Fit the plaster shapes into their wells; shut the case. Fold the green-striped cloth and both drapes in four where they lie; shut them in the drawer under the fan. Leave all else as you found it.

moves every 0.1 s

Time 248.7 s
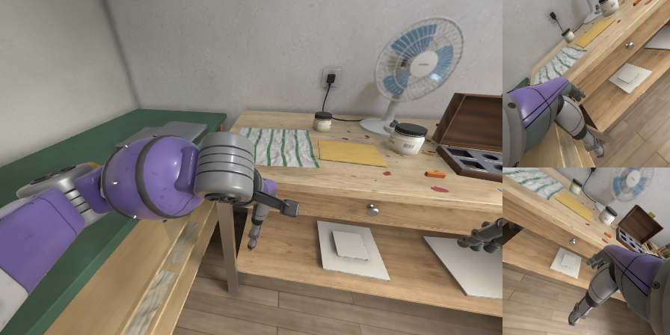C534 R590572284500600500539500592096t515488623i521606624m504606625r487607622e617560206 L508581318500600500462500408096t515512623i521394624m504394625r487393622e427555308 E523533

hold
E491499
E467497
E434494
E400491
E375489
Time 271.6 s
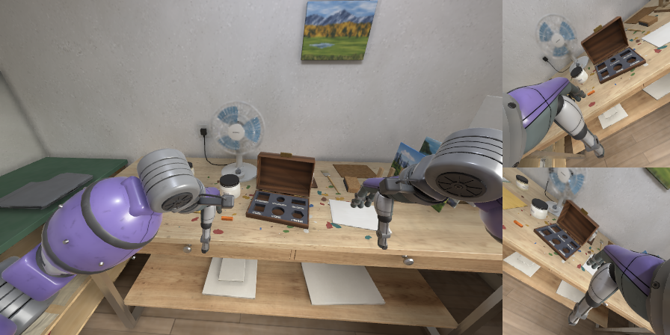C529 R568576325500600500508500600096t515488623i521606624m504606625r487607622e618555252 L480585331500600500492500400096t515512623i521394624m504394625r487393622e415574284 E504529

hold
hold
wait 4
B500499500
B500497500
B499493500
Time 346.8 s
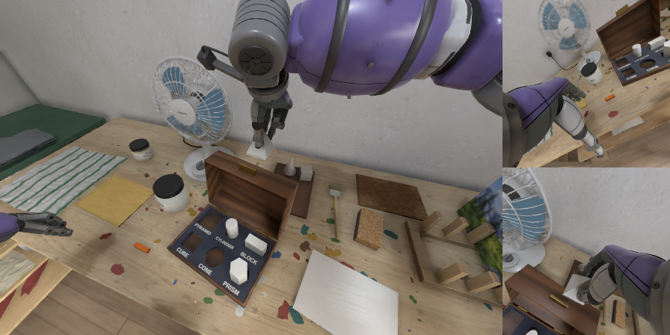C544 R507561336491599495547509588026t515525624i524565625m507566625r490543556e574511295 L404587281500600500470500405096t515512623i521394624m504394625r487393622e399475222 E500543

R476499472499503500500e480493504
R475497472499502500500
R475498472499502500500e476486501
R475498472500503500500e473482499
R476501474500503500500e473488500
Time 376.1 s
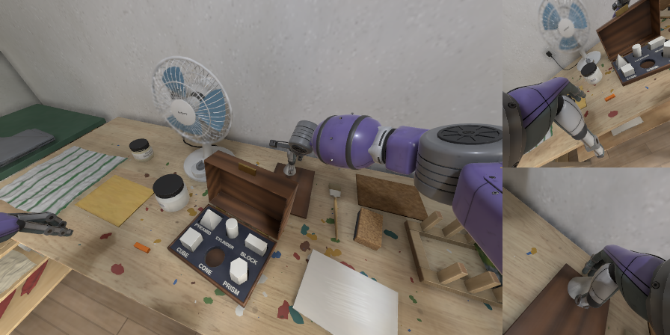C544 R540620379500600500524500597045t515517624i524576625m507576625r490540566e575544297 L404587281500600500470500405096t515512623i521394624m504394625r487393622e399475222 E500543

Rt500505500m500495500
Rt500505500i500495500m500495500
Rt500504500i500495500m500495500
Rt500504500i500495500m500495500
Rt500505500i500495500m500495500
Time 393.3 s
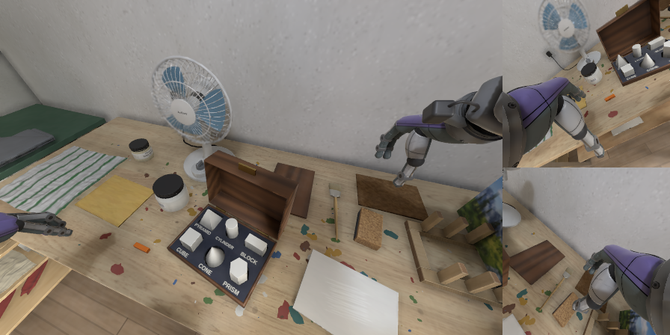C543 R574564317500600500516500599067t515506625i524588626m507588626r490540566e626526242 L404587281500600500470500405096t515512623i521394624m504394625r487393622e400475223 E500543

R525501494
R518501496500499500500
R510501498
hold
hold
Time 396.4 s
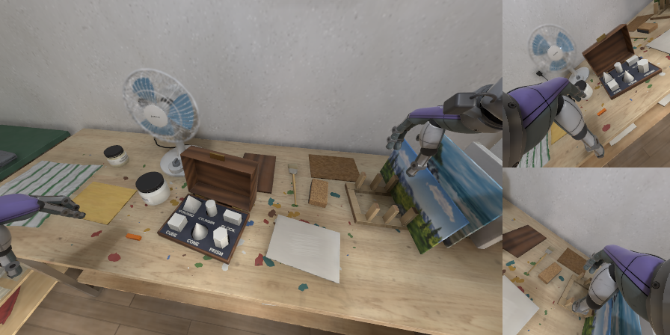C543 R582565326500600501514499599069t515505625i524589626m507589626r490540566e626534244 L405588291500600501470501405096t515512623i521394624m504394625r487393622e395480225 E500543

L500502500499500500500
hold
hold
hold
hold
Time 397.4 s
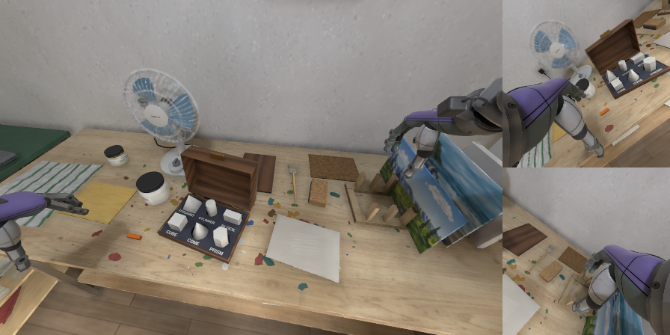C544 R582566326500600500514500599069t515505625i524589626m507589626r490540566e626535244 L403590295499600503474502403096t515512623i521394624m504394625r487393622e391485224 E500543

L495507521503495501500
L497507524503495501500e478539492
L500507526503494501500
L505507528502494500500e479550499
L509506531501495499500e482552507
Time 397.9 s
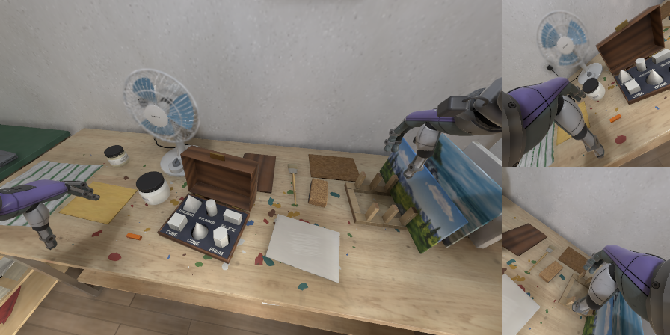C543 R582566325500600500514500599069t515505625i524589626m507589626r490540566e626535244 L402594308497600507484506401096t515512623i521394624m504394625r487393622e380506222 E500543

L515504532499497499500e485553513
L522501533498499498500e490553522
L528497533497500498500e495552529
L532494530495501498500e500548535
R500499500500500500500 L534487528494502499500e505544539
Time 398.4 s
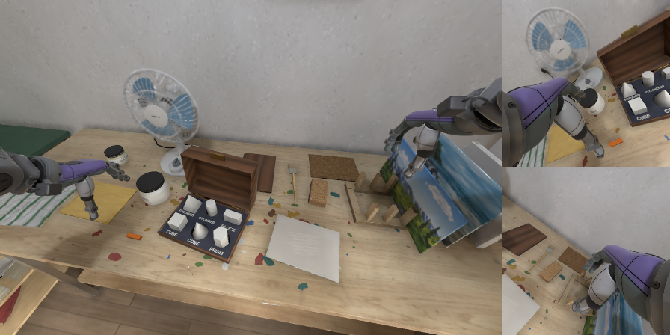C544 R582566326500600500514500599069t515505625i524589626m507589626r490540566e626535244 L415593325501600502486502401096t515512623i521394624m504394625r487393622e375533234 E500543

R500501500 L537485524491502499500e510537546
L538480520491503500500e515530549
L538476515491505501500
L536475509491506501500
L536470506491507502500
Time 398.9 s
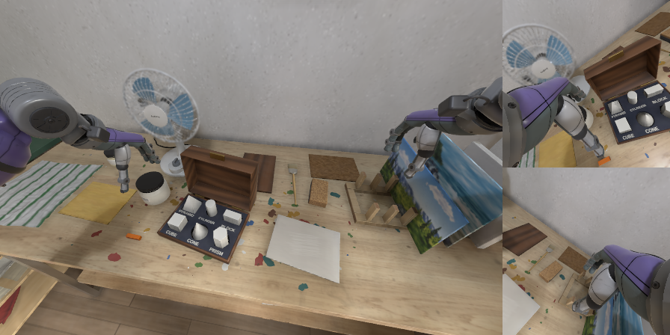C544 R582565325500600500514500599069t515505625i524589626m507589626r490540566e626535244 L434582333501599486479486403096t515512623i521394624m504394625r487393622e384548259 E500543

L532472502492508503500e525506541
L527474499493508503500e524504535
L523476497494507503500e522500529
L519480496495506504500e519497525
L514483497497505503500e515496519
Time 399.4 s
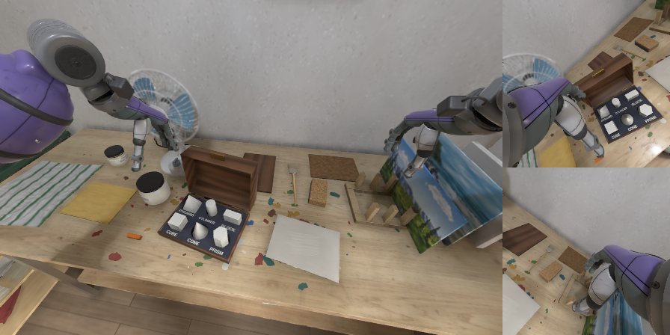C544 R582566326500600500514500599069t515505625i524589626m507589626r490540566e626535244 L448569333492596474468473409096t515512623i521394624m504394625r487393622e395549277 E500543

L510489498498503502500
L505493499499502501500
hold
hold
L504502504499500500500t500499500i500501500m500501500r500501500
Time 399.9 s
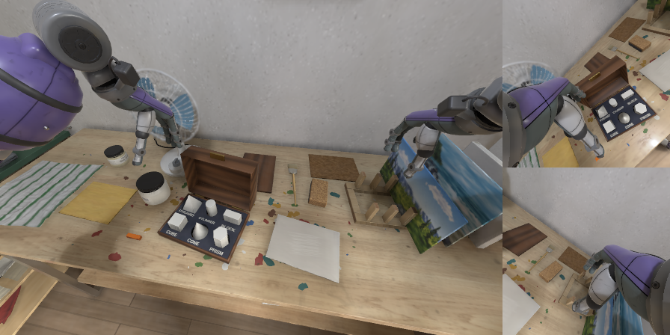C544 R582566325500600500514500599069t515505625i524589626m507589626r490540566e626535244 L450565332489596472466471411096t515512623i521394624m504394625r487393622e398548280 E500543

L508504509498500501500t500495501i500503501m500502500r500503500e508497508
L512506515498500501500t500498501i500501501r500502500e513497513
L515507518497500501500t500492502i500506501m500502500r500504500e517498516
L516509519497500501500t500499501i500503501m500504500
L516508520497500502500t500497500i500501500m500503500
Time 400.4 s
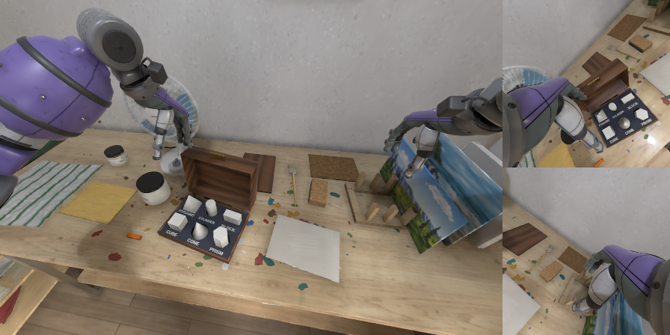C544 R582566325500600500514500599069t515505625i524589626m507589626r490540566e626535244 L457569339488594468466465413091t515506625i521402627m504397625r488398622e406547287 E500543

L516508519497500502500i500499499m500504500r500503500
L517508520497500501500t500497500i500499499m500505500r500505500
L516509520497500501500i500498499
L515508519497500501500t500496500m500505500r500504500
L516508519497500501500i500496498r500503500
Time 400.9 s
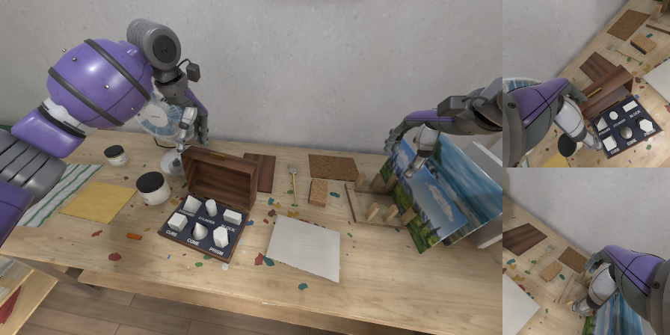C544 R582566325500600500514500599069t515505625i524589626m507589626r490540566e626535244 L465573350486591461467459415084t515503625i521405627m504403625r488403622e418546296 E500543

L516508519498500502500t500497500i500493498m500501500
L517508520498500502500t500487501i500501500m500504500r500502500
L517509519497500501500t500496500i500497498m500505500r500504500
L515510519497499501500i500503498r500504500
L514511518497500501500t500500499i501501498m500505500r500505500
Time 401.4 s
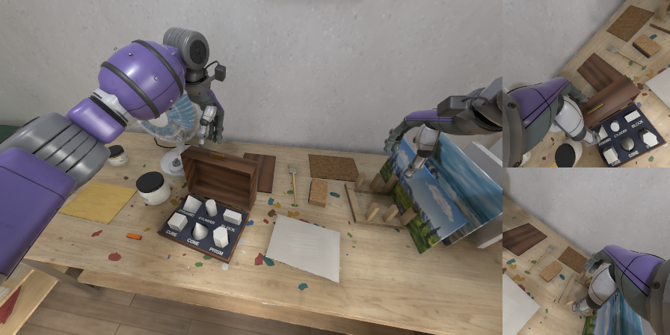C544 R582566325500600500514500599069t515505625i524589626m507589626r490540566e626535244 L474578359484588456469453418072t515495625i520406627m504409625r488408621e433543302 E500543

L513514517497500501500m500503500r500504500
L512516516497500502500t500496500i500506499m500504500r500505500
L509516514498500502500t500492500i500502500
L507514511498500501500t500483499i500507500m500506499r500503500
L504511508t500499500i500502500m500502500
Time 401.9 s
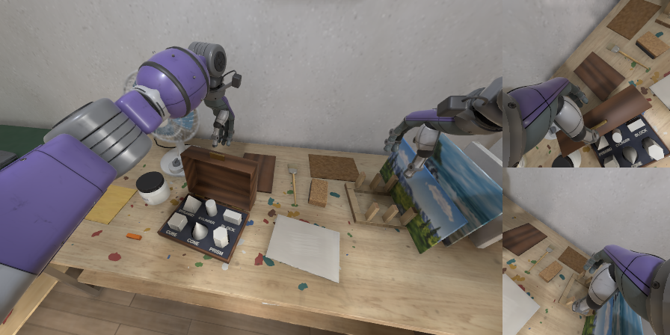C544 R582566325500600500514500599069t515505625i524589626m507589626r490540566e626535244 L479585367481585451470447421058t515487624i521412626m504415625r488414621e450540305 E500543

L503509506499500501500t500498500i500503500m500502500
Lt500509501i500501500m500499501
L501501501t500505500
hold
hold
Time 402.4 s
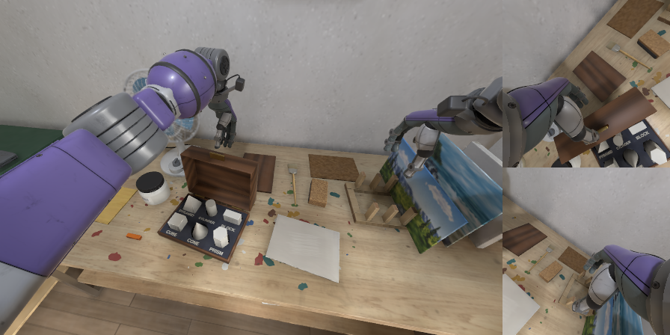C544 R582566325500600500514500599069t515505625i524589626m507589626r490540566e626535244 L480587368481584450470446421060t515491625i521415626m504416626r488415621e456538305 E500543

hold
hold
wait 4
L500502499
L499503497i500501500
L499504496
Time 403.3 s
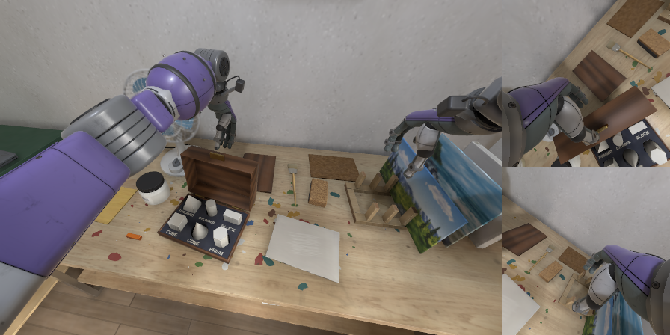C544 R582566325500600500514500599069t515505625i524589626m507589626r490540566e626535244 L480588368481584450470446421060t515491624i521415626m504416626r488415621e454539305 E500543

L499504496
L499505496
L499504497t500499500i500501500m500501500r500501500
L498504497500500499500
L498505496
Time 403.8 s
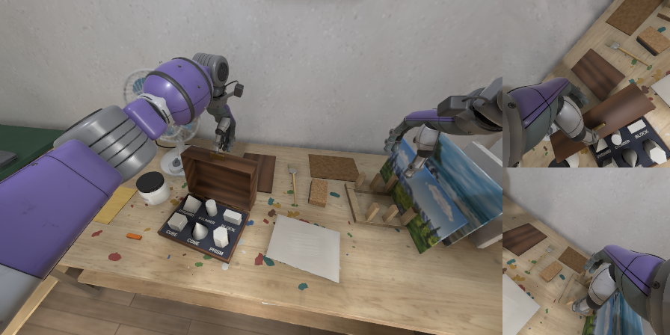C544 R582566325500600500514500599069t515505625i524589626m507589626r490540566e626535244 L479590366481585450470447421059t515491624i521416626m504416626r488415621e450543305 E500543

L499505496
L499504497
L499505497
L499506498
L499506498
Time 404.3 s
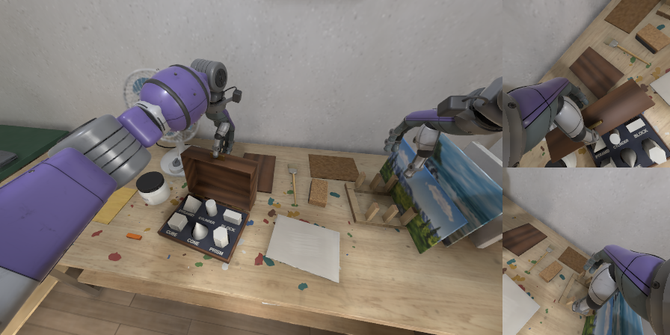C544 R582566325500600500514500599069t515505625i524589626m507589626r490540566e626535244 L479593364481585450470447421059t515490624i521416626m504416626r488416621e447546304 E500543

L499505498
L499505498
L500505499
L500504499
L500502499
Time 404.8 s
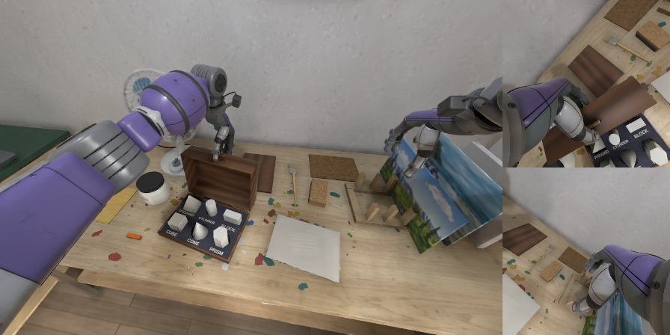C544 R582566325500600500514500599069t515505625i524589626m507589626r490540566e626535244 L478596364481585450470447421059t515490624i521416626m504416626r488416621e445548303 E500543

hold
hold
L500499498501500500500
L499499496502500500500
L497498495503500499500
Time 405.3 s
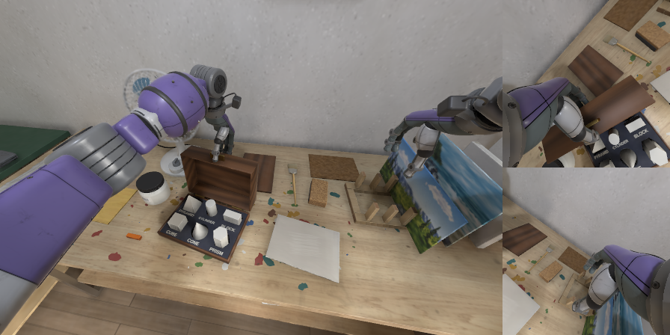C544 R582566325500600500514500599069t515505625i524589626m507589626r490540566e626535244 L478595363481585451470448420059t515490624i521416626m504416626r488416621e443549303 E500543

L497498494504500499500
L497498492504500498500
L496497490504500498500
L495497488506500498500e474506491
L495498486507500498500m500500499
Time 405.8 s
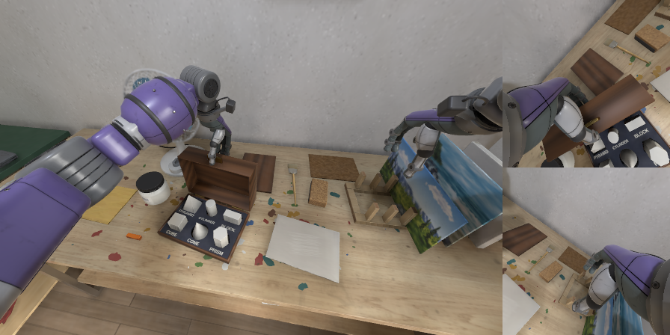C544 R582566326500600500514500599069t515505625i524589626m507589626r490540566e626535244 L476594359484590459468456416059t515490624i521416626m504416626r488416621e432553299 E500543

L494498486506500497500i500500499
L494499486506500497500
L494499486507500497500
L495499486506500497500
L495500486506500497500
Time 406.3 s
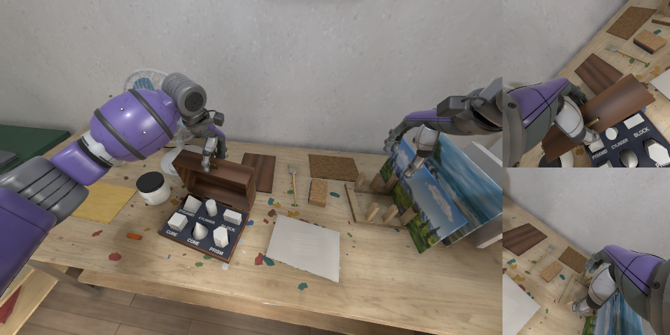C544 R582566326500600500514500599069t515505625i524589626m507589626r490540566e626535244 L474594352488595471466469411059t515490624i521416625m504416625r488416621e419557293 E500543

L495500487507500497500t500501500i500499501m500499501r500499500
L494501486507500498500
L495502486506500497500
L495502487506500497500
L495502486506500497500t500501500r500499500
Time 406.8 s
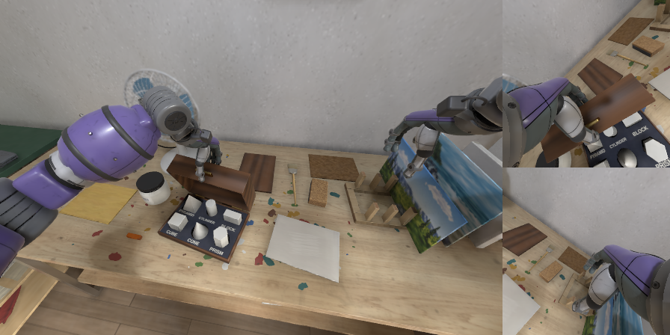C544 R582566326500600500514500599069t515505625i524589626m507589626r490540566e626535244 L471594345494598484465482408061t515491624i521415626m504415626r488415621e409561285 E500543

L494503486507500498500
L494504487507500498500t500502500i500499500m500499500
L495505487507500497500t500501500
L495505487506500497500t500502500r500499500
L495505487506500497500t500501500
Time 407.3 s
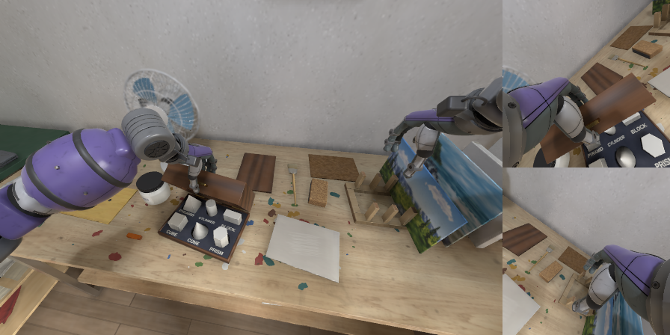C544 R582566326500600500514500599069t515505625i524589626m507589626r490540566e626535244 L468596338498600496464496407063t515492624i521414626m504414626r488414621e400564275 E500543

L495505487507500497500i500499500m500499500r500498500
L495506487507500497500t500501500
L496506488506500498500i500499500m500499500
L496506489506500498500t500501500
L496506491505500498500t500501500i500499500m500499500r500499500
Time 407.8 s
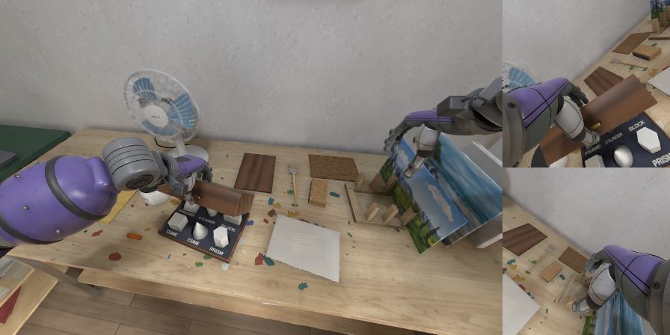C544 R582566326500600500514500599069t515505625i524589626m507589626r490540566e626535244 L466599332503600509464509407065t515494624i521413626m504413626r488412621e393565265 E500543

L497505493504500498500
L498504494504500498500
hold
hold
hold
hold
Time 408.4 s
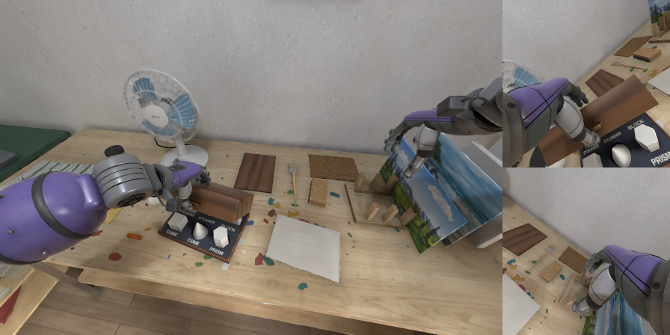C544 R582566326500600500514500599069t515505625i524589626m507589626r490540566e626535244 L465601330505599514465515408067t515494624i521412626m504412626r488411621e391565260 E500543

hold
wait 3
L499502498501500500500t500501500i500499500m500499500r500499500
L498504496503500499500t500502500i500498500m500498500
L497506493504500499500r500499500
L496506492505500498500r500499500e492496487
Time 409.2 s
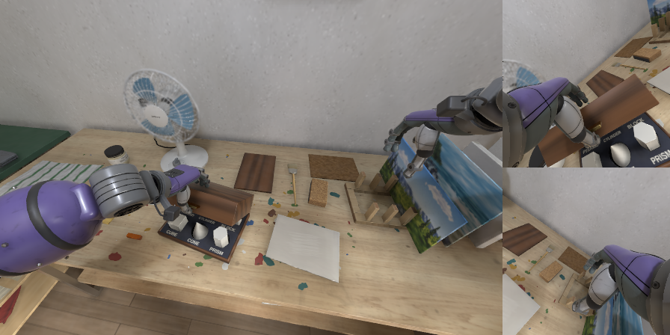C544 R582566326500600500514500599069t515505625i524589626m507589626r490540566e626535244 L465603328507598518465519408070t515496624i521411626m504411626r488410621e389565257 E500543

L496508491506500498500r500499500
L496509490507500497500t500501500i500499500m500498500r500498500
L496509491507500497500
L496509490507500497500t500502500i500498500r500498500
L496510491507500497500t500501500
